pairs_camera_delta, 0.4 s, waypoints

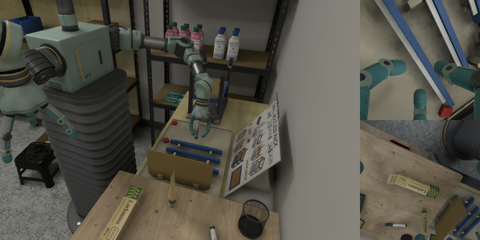R -354 41 566, -3 82 57, 39 -51 77, 142, tips 0 -82 147, 71 41 147, -71 41 147. L 88 72 1117, -12 95 29, -27 25 -93, 41, tips 0 28 147, 25 -14 147, -25 -14 147. Base. Camera 781, 3 -82 -57

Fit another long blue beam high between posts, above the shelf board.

R: position x=+0 y=-1 z=+0 rotation rx=+0.0 ry=+0.0 rz=-0.1 thumb thumb_x=+0 thumb_y=+0 thumb_z=+0 middle middle_x=+0 middle_y=+0 middle_z=+0 | L: position x=-7 y=+57 z=+20 rotation rx=+0.2 ry=+0.3 rz=+0.0 grip=-1 thumb thumb_x=+0 thumb_y=+0 thumb_z=+0 index index_x=+0 index_y=+0 index_z=+0 middle middle_x=+1 middle_y=+0 middle_z=+0 | base forward=+0 left=+0 turn_left=+0.0
